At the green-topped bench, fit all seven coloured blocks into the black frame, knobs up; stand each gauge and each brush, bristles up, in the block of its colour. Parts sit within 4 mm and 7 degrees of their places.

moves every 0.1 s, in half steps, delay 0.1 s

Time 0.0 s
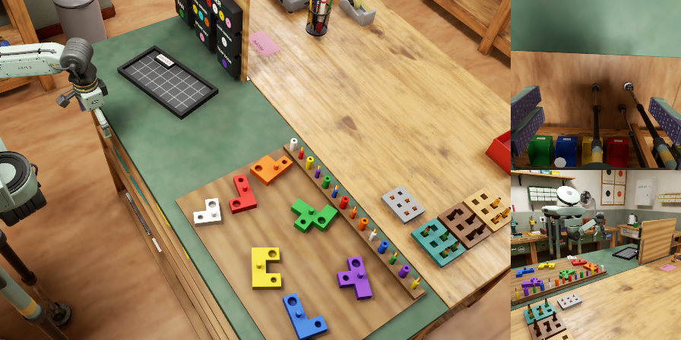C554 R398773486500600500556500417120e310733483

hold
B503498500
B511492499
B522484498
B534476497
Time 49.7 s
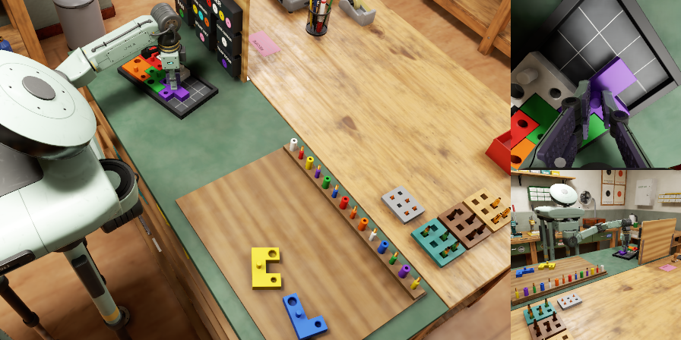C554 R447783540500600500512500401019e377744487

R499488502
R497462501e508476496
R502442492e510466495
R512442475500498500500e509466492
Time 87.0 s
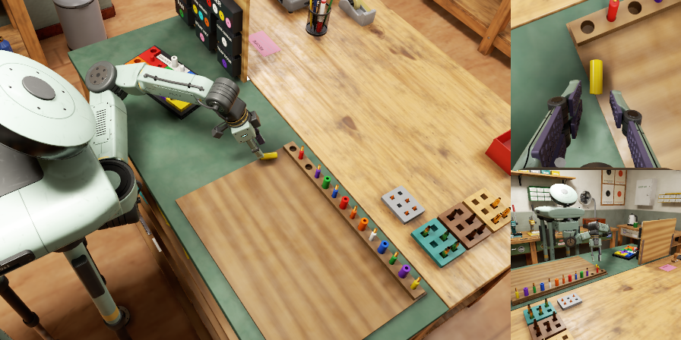C554 R514779472540591507518500402035e407743499

Re481450479
hold
hold
hold
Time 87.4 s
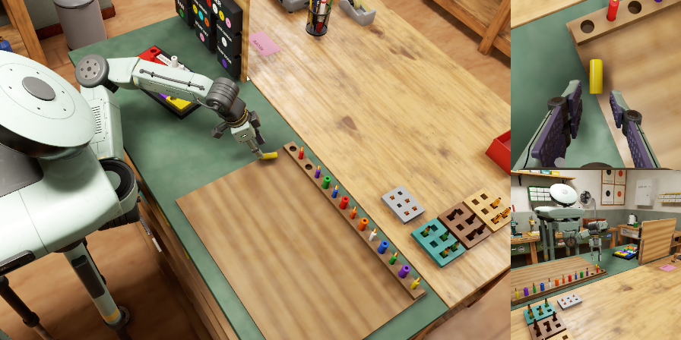C554 R514779472540591507518500402035e405737496

hold
R510520501
R518538502
R518542502e515510507
R512530502500500500475e511506504
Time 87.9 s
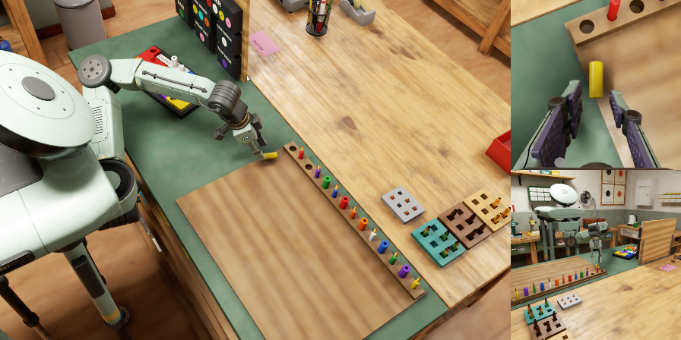C554 R516784472540592507517500402035e407739497

R506516500e506502502
hold
hold
hold
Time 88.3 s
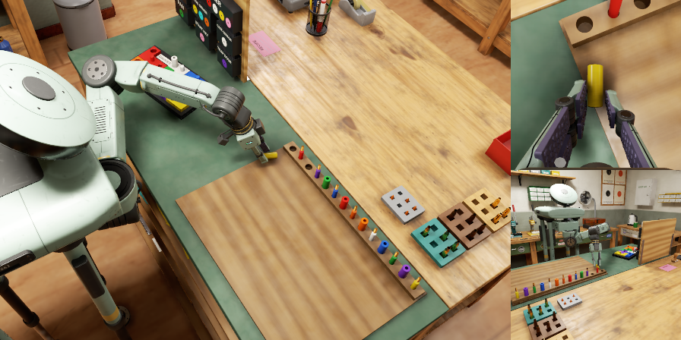C554 R517787472540592507517500402020e408739497

hold
hold
hold
R499494502
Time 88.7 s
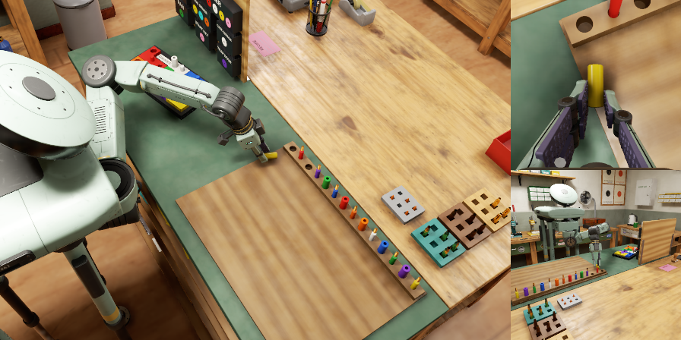C554 R517787472540592507518500402019e408739497

R499470502
R500446500500502500500
R506442494500520500500
R513456487500540500500e515512507
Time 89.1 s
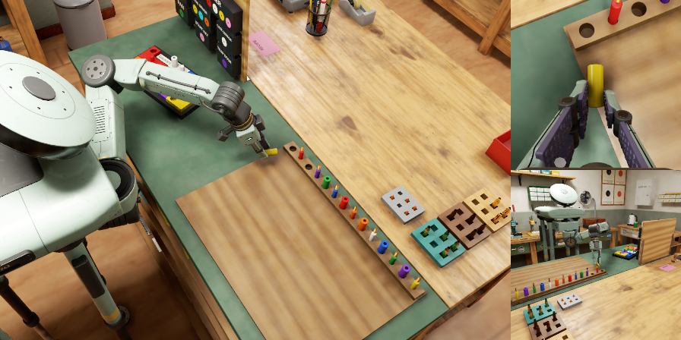C554 R517780472540591506516500401019e408737497

R519472481500560500500e525530514
R524476476500576500500e540542519
R525482474500582500500e555548520
R528484473500584500500e568544516
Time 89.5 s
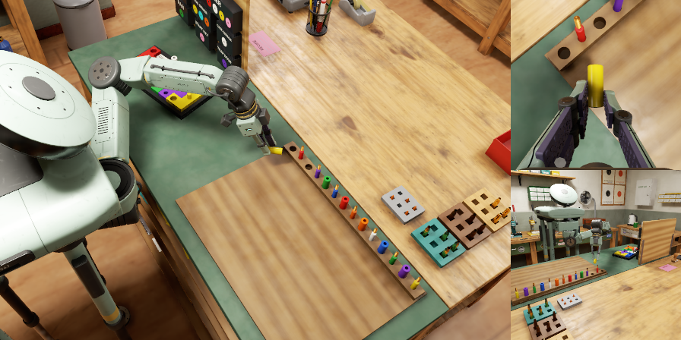C554 R521774468538592488471500404019e416745500

R528486473501582498500e575536510
R528486471500584500500e583526504
R528488471505582504500e592508494
R528488471515580507500e600488484
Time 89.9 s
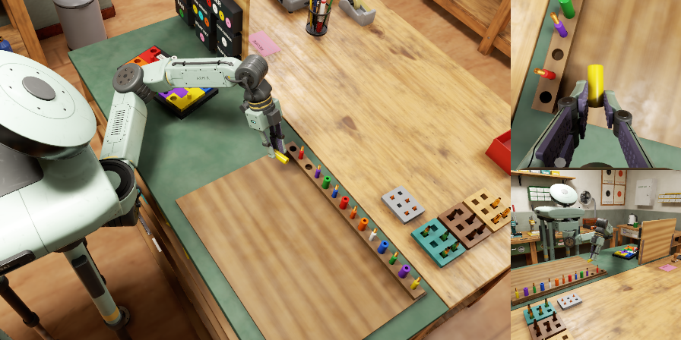C554 R528770462522592467418499443019e434750501

R527490469525576508500e604468473
R528488467535574509500e591438460
R526490466540574507500e574422453
R523488468542572501500e563438455
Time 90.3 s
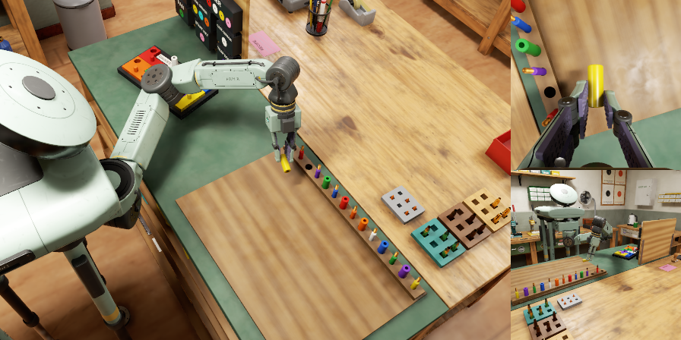C554 R533769456503598479401500487019e452740494

R519490468540572494500e547460465
R519492468539572490500e536472472
R519492468537572485500e521478480
R517490468535572482500e510486489
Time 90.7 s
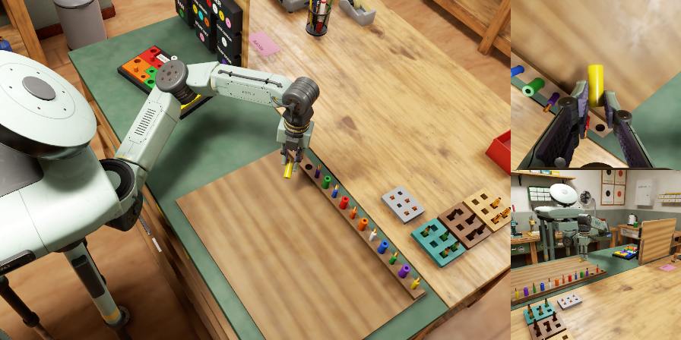C554 R537766449505599509410500544019e460733488

R517492468533574477500e496494499
R516492470528572473500e484506512
R516494471525568468500
R517494468526560460500e474536527
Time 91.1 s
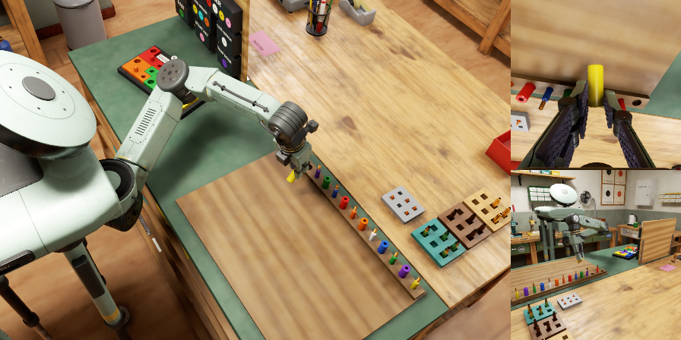C554 R540765443528594521439500579019e458733489

R524494457530538447500e483528520
R531496449532514435500e497500501
R533500443533502431500
R530504447529500436500e538492479
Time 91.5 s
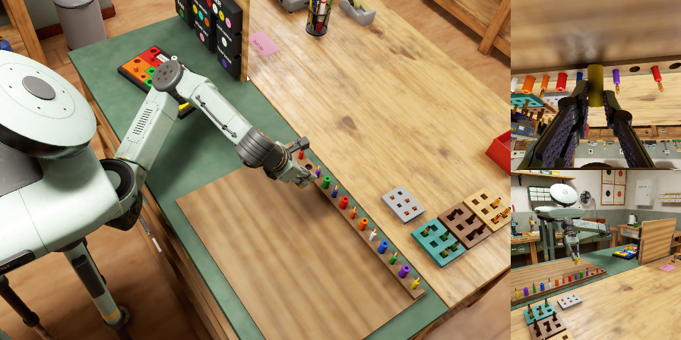C554 R547764433570564532458499591019e458735490

R524512459520500452500e543508483
R514520475510502470500
R507514492505500485500
R501504498
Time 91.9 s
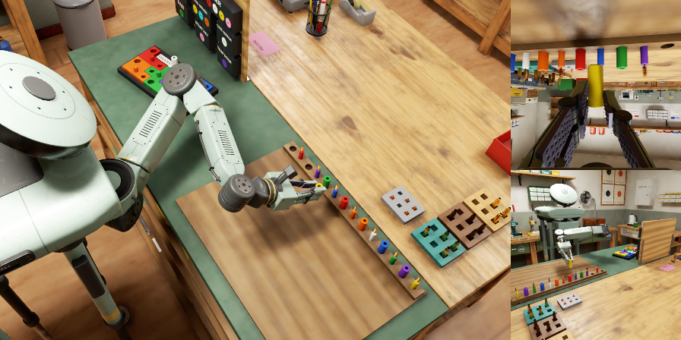C554 R550767427583541537459500591019e464736487

hold
hold
R502520501
R502542501
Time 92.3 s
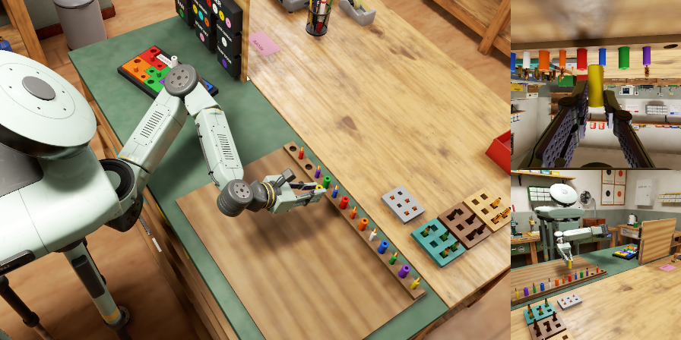C554 R550768427583541538458500591019e465736487

R502558501
R500560500
R498550499
R498534499
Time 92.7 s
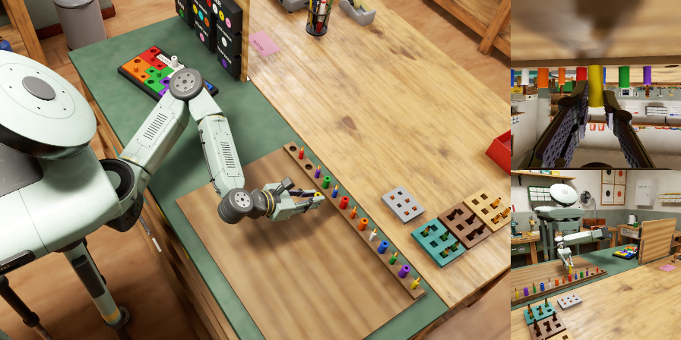C554 R550779427583540538459500591019e468741487

R500518500
R500506500499500502512
R500502500
hold
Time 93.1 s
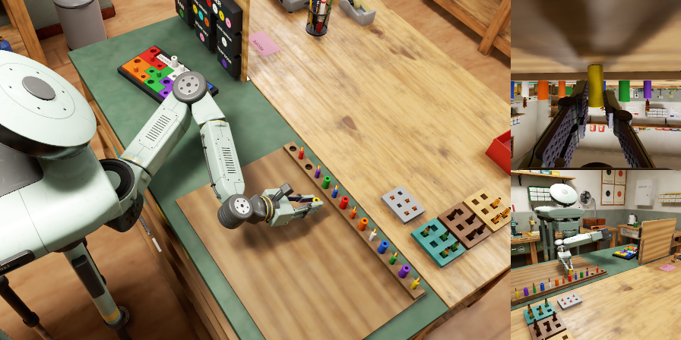C554 R550782427583541538459500591024e468742487

hold
R500496500
R500474500499500502500
R502454501498500508500
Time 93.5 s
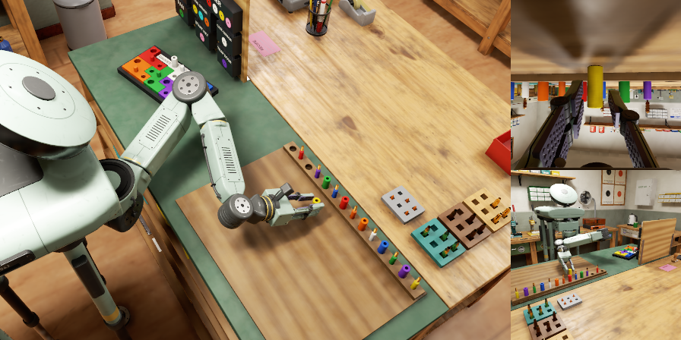C554 R550782427583541538459500591031e468742487

R504450501490500524500
R505460504481500544500
R507470504473498558500
R508478502469498564500
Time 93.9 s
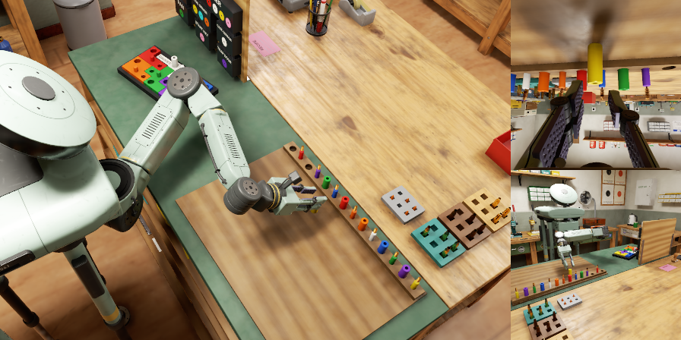C554 R551773427572561533458499591031e466738487

R508484501466492567500
R508488502466486567500
R508492501466482565500e558498456
R508494502466478560500e557502455
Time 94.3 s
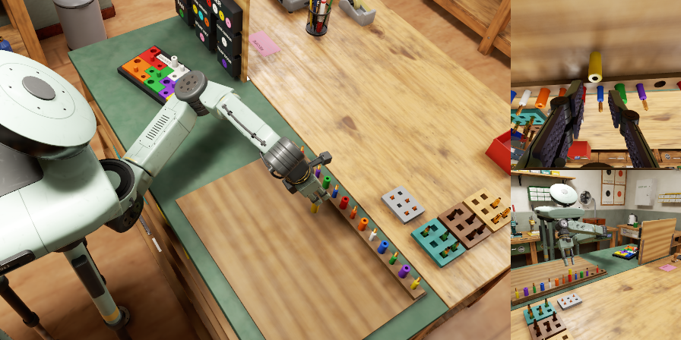C554 R553769428532593517452501588031e476738480

R507498504470474547500e541496463
R505504504477470532500e516482476
R503514503489474515500
R502524501496482505500
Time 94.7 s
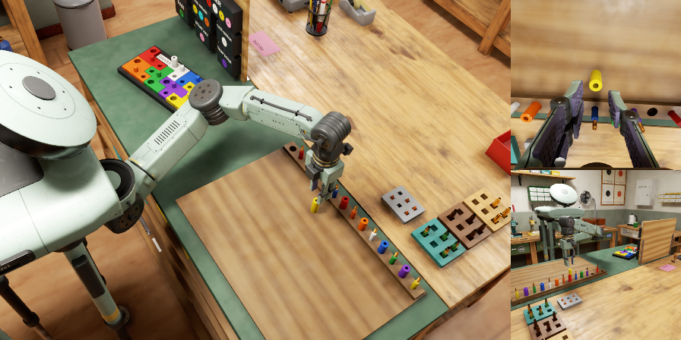C554 R554769428500600500436500577031e482737475

R500522500500490500500
hold
R499500502
hold
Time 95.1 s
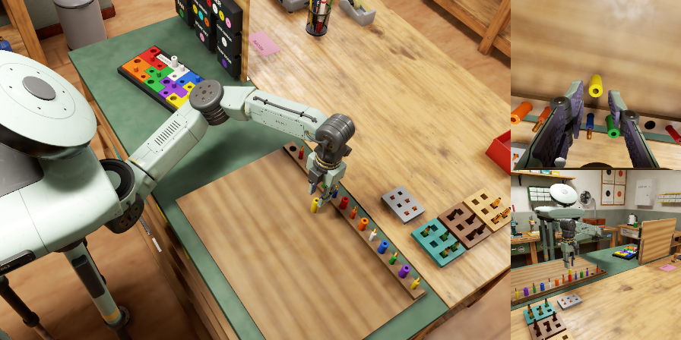C554 R554772428500600500432500573031e481738475

R502502501
R500516500
R500532500
R500536500e498512508
